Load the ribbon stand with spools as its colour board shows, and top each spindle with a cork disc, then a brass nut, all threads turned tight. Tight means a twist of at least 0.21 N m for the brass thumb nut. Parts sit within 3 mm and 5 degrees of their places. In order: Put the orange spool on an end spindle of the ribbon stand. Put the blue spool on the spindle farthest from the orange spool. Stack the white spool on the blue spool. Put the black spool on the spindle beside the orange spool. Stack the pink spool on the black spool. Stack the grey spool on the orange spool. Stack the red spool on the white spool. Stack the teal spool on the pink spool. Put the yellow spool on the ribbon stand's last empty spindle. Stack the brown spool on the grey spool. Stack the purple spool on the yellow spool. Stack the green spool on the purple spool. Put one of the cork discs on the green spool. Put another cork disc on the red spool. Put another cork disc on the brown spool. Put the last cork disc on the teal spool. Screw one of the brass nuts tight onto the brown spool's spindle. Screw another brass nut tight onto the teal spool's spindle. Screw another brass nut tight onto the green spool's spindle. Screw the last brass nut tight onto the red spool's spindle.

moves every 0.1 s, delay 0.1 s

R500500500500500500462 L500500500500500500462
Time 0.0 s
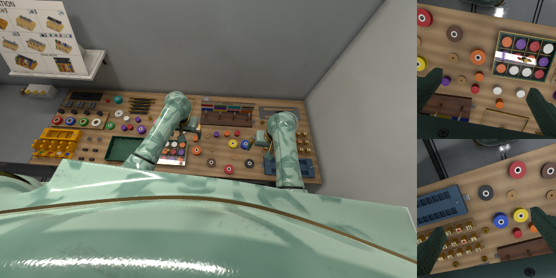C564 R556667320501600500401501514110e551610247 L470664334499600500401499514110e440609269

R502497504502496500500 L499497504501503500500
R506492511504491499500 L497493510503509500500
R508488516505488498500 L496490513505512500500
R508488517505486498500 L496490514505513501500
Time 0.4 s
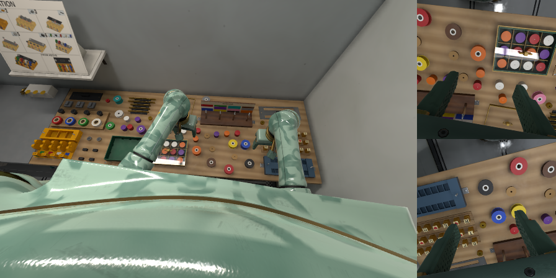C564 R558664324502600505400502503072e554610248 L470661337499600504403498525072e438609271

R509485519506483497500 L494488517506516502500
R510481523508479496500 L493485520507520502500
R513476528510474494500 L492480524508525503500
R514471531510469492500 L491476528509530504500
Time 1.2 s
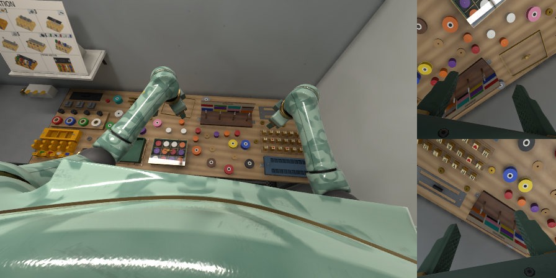C564 R568640348508593536439533428072e577604258 L462642360499595531457471586072e420601285

R512458526510454479500 L487461528512545517500
R511457523509453476500 L487461525512546519500
R511459518507453474500 L487462521512546521500
R510463513506455474500 L487464517511543522500
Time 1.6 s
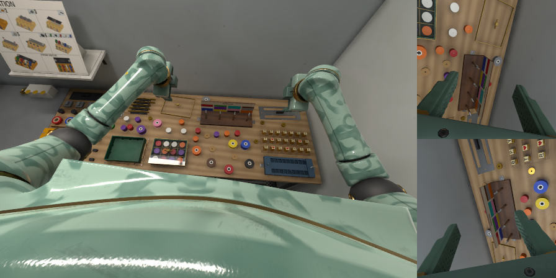C564 R573622358509584553513552415072e594594264 L457625371501588548530454584072e407590293

R510466509505457474500 L486465514510541523500
R510469505503460474500 L486468511509539523500
R509474501502464475500 L487472508507535522500
R509479499502469478500 L488476505506530521500
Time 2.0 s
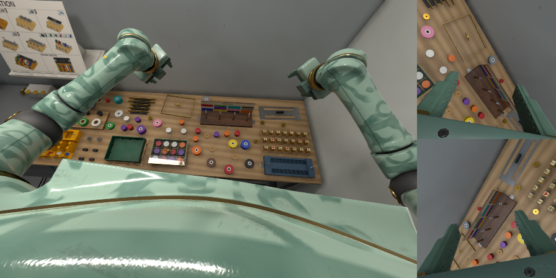C564 R578609361506579561575537445072e607583265 L451611376503581558583466544072e397580297

R508483498501473481500e516486496 L490480503506526518500
R508486496501476482500 L491483502505522515500
R507488496501480485500 L493486501503517513500
R506491496500484488500 L494489500502514511500
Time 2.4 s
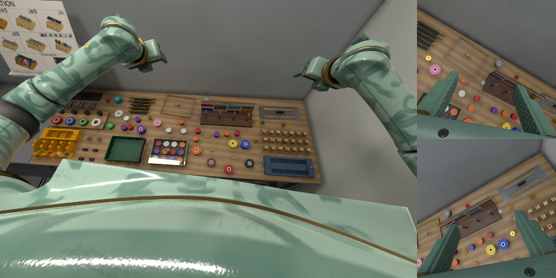C564 R581603360505577564595516474072e612579264 L447604378504578562598485513072e391574297

R506493497500487490500 L494491500502512510500
R505494497500489491500 L494492500502511509500
R503496497500493494500 L496495500502508506500
hold
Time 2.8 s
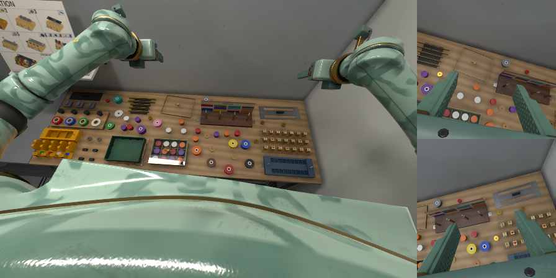C564 R583600359504576564600500493072e616574262 L445600378504577564600500494072e388570297

L500499499
hold
hold
L500501500
R500502499 L500503500
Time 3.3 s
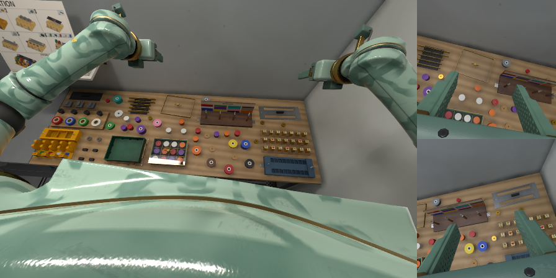C564 R583600358504576564600500493072e616574262 L445600378504576564600500494072e388570297

R500506499e502503501 L500506499e499504501
R500510500e503506502 L500509499e498508501
R500513500e503509502 L500513500e499511501
R500515500e502512501 L499515501e499513501
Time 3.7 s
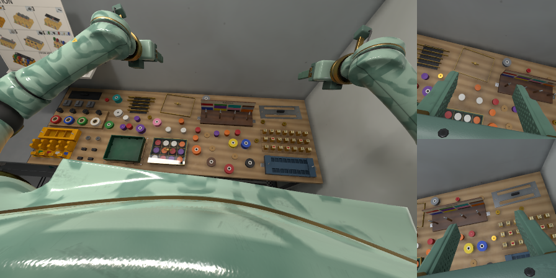C564 R583600359504576564600500493072e617572262 L445600378504576564600500494072e387569297

R500519499e502515501 L499519500e499517501
R500521499e502517501 L500521499e499519501
R500523500500499500500e501519500 L500523499e499520500
R500525500e501520500 L500525499e499520500
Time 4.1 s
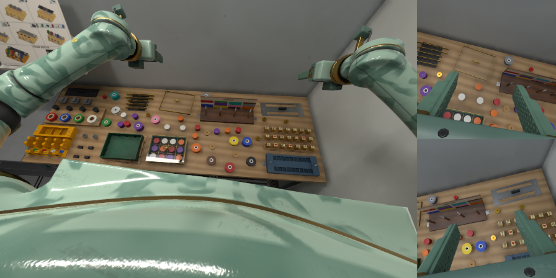C564 R583600358504576564600500493072e618570262 L445601377504576564600500494072e387567297

R500524499e501519500 L500524500e500521500
R500520499e501518501 L500520500e500520501
R500520499e501519501 L500520499e500520501
R500521499e501520501 L500521499e499520501
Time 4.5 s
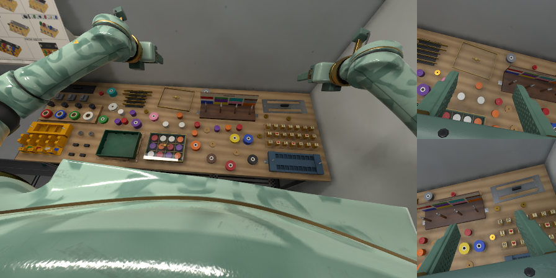C564 R583602358504576564600500494072e619570262 L445602377504576564600500494072e386568297

R500522500e500520501 L500522500e500521501
R500521500e500519501 L500520500e500520501
R500520500e501519501 L500520499e500519501
R500521500e501519501 L500521499e499520501
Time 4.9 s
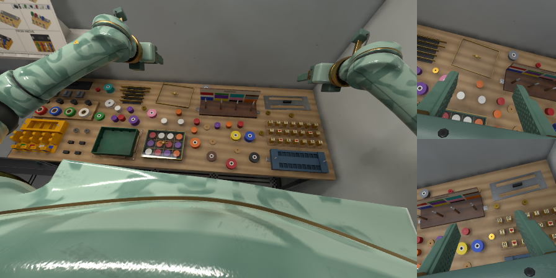C564 R583602358504576564600500494072e619569262 L445602377504576564600500494072e386567297

R500520499e501520501 L500521500e500520501
R500521499e501520501 L499521500e500520501
R500521499e501519501 L499520499e499520501
R500522500e501520502 L500522499e500521501
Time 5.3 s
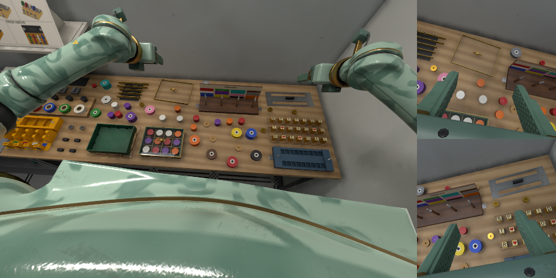C564 R583602357504576564600500494072e620569261 L444602377504576564600500494072e386567297

R500521500e500521502 L500521500e500521501
R500521500e500521501 L500522500e500521501
R500520499e501519501 L500521500e500520501
R500520499e501519502 L500520499e499520501
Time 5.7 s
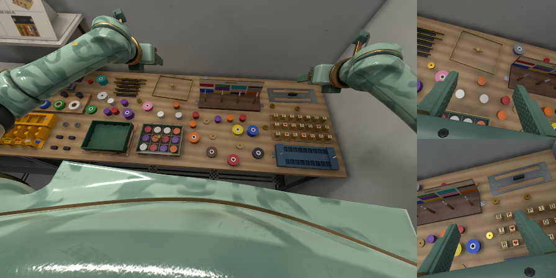C564 R583602357504576564600500494072e620568261 L444602376504576564600500494072e385567297

R500521500e501520502 L500520499e499520501
R500521500e501520502 L500521500e500520502
R500519500e501519502 L500519500e500520502
R500520499499500500500e501519502 L500520500e500520501
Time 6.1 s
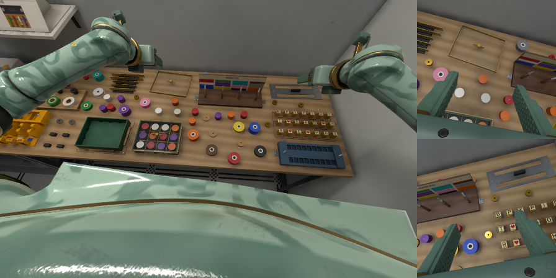C564 R583602356504576564600500494072e620568260 L444602375504576564600500494072e385566296

R500521499e501519502 L500520499e499520501
R500521499e501520501 L500521499499500500500e499520502
R500519500e502520501 L500520500e499520502
R500520500e502520501 L499520500e499520502
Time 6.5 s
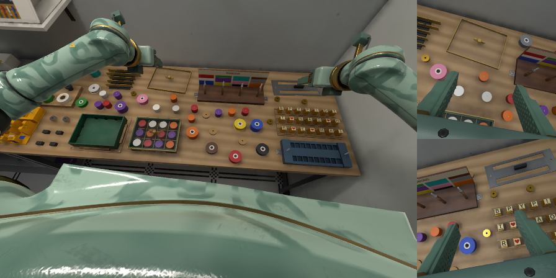C564 R583602354504577564600500494072e621567260 L444602373504577564600500494072e384566295

R500521500e502519501 L500520500e499520502
R500520500e502519501 L500520500e499520502
R500519500e502519501 L500519500e498520502
R500520499e502520501 L500520499e498520502
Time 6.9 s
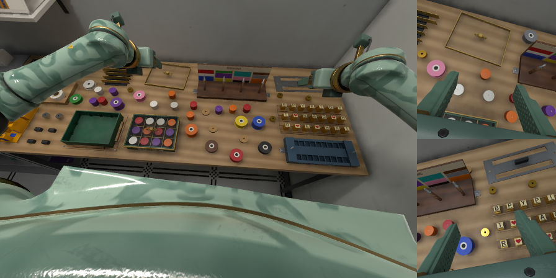C564 R582602353504577564600500494072e621567258 L444602372504577564600500494072e384566294

R500520499e502519501 L500520499e498520502
R500520500e502519502 L500520500e498520502
R500520500e502519502 L500520500e498520502
R500520499e502519502 L500521500e498520502
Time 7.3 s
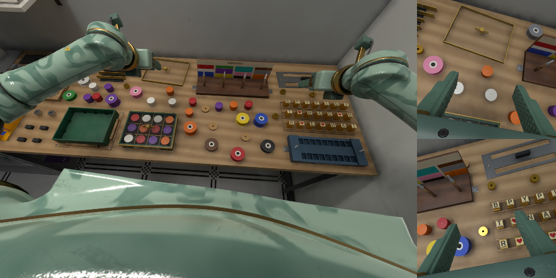C564 R582602350504577564600500494072e622566257 L443602369504577564600500494072e382566293

R500519499e503519502 L500519500e498519502
R500518500e503518502 L500518499e498519503
R500516500e503517503 L500517499e498518503
R500513499e503516503 L500513500e498517503
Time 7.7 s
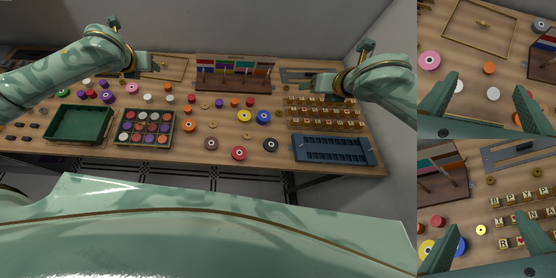C564 R582601348504577564600500494072e623564255 L443601367504577564600500494072e381564292

R500511499e503512502 L500510500e498513503
R500507500e502506501 L500506499e498507501
R500503500501500500500 L500503499e499503500
L500501499501500500500e499500500
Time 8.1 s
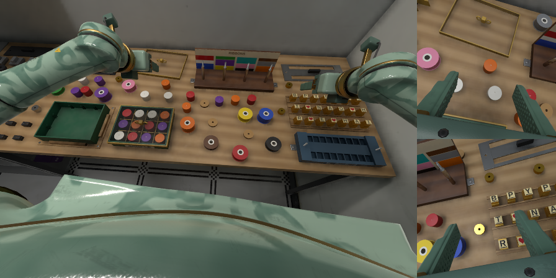C564 R582599346504577564600500494072e624564254 L443599365504577564600500494072e380564291

hold
hold
R490502498499499500500
R478505497499497499500
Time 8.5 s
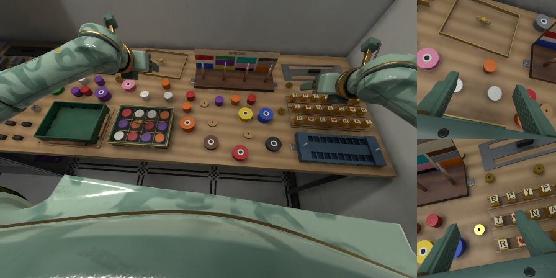C564 R580600346503577564600500495072e623564255 L443599365504576564600500494072e380563291

R463509497499494499500
R452512496498491500500
R446513494498489500500
R444513494498488500500
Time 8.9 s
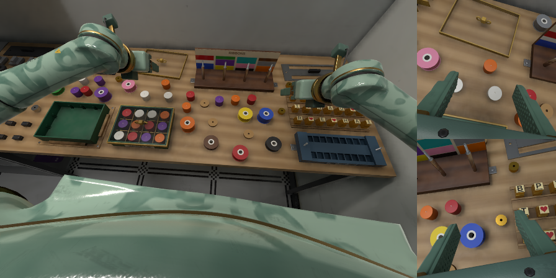C564 R564604345498578562600499505072e619569260 L443599365504576564600500494072e380564291

R444514494497486500500
R445514494497485500500
R445513494497485500500
R444513493497484500500
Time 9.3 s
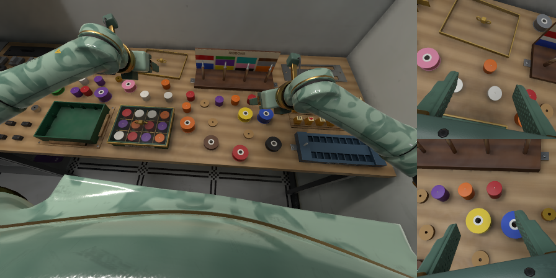C564 R537611342484581556596499528072e605577272 L443599365504576564600500494072e380564291

R444513493497484499500
R445513493497484499500
R446513493497484499500e465510516
R446513493498485499500
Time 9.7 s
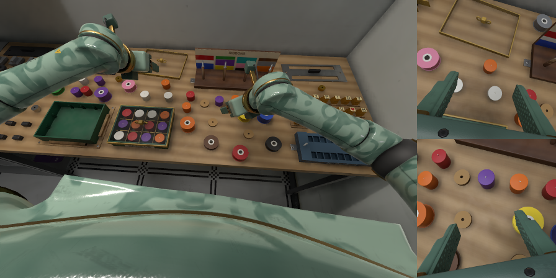C564 R512617339473584547586499550072e590582280 L443599365504576564600500494072e380564291

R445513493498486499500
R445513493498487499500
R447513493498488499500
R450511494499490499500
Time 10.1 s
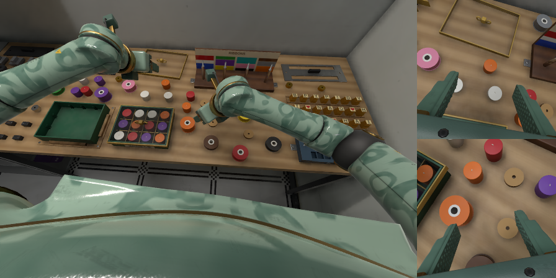C564 R488623337467586538575499567072e572584287 L443599365504576564600500494072e380564291

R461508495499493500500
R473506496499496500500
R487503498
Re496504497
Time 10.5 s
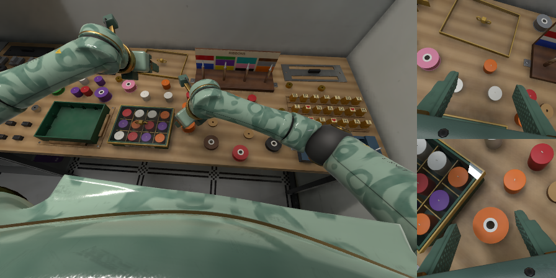C564 R476626335465587534570500572072e562584289 L443599365504576564600500494072e380564291

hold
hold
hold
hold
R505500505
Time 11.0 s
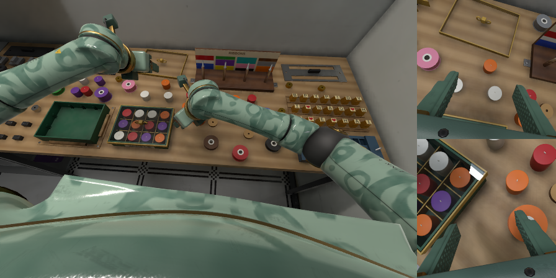C564 R476626335465587535570500572072e561585288 L443599365504576564600500494072e380564291

R511500510
R518500515
R521500518
R519500517
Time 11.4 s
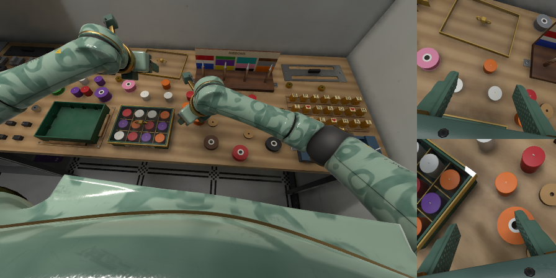C564 R482626340465587535570500572072e566583289 L443599365504576564600500494072e380564291

R514499512
R507499506
hold
hold
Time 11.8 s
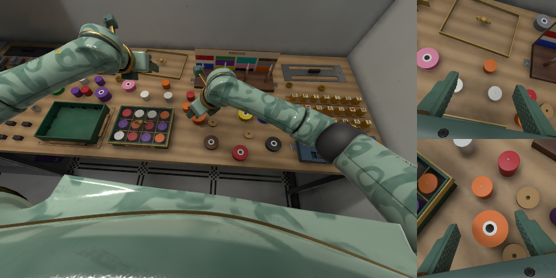C564 R486626345465587534570500572072e568582289 L443599365504576564600500494072e380564291

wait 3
R500499499
hold
hold
R501508499
R502516499
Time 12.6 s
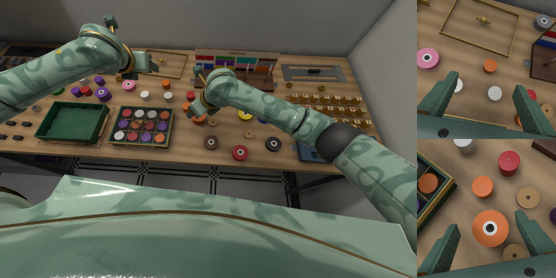C564 R486627345465587535570500572072e568582289 L443599365504576564600500494072e380564291

R502521499
R501521499
R500518499
R499512499
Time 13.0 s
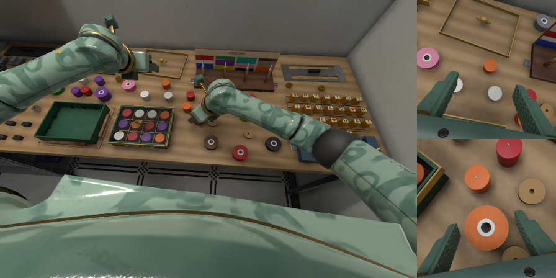C564 R487636344465587534570500572072e567585287 L443599365504576564600500494072e380564291

R500506499
hold
hold
hold
R500499500501500500478
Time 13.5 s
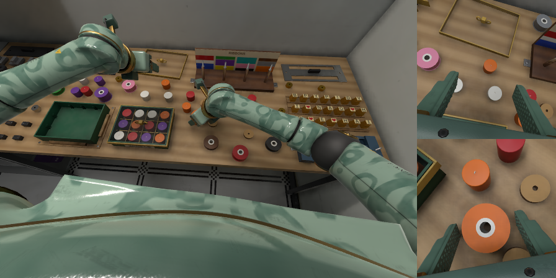C564 R487638344465587535570500572072e567586286 L443599365504576564600500494072e380564291

hold
hold
R500500500500500500494
R500494500500500500493
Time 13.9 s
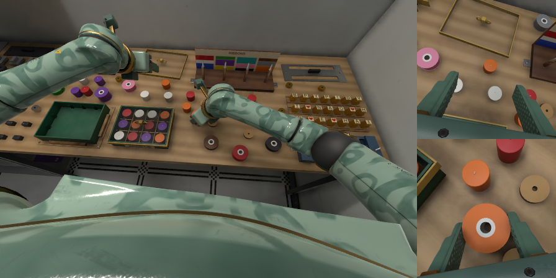C564 R487638344465587535570499572054e567586286 L443599365504576564600500494072e380564291

R500485500500500500504
R508475501500501500500
R522468503500504500500
R536468506499507500500
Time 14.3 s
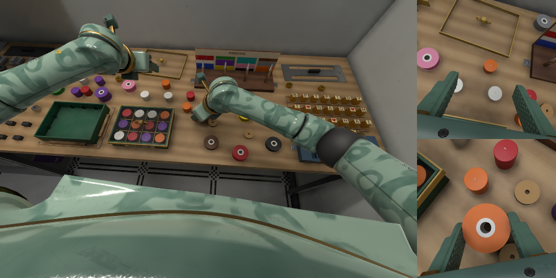C564 R490630345465587536571499571054e569584287 L443600365504576564600500494072e380564291

R546474508499510500500
R551478509500513500500e534492493
R554479510500515500500e533492491
R553479509499516500500e531489491
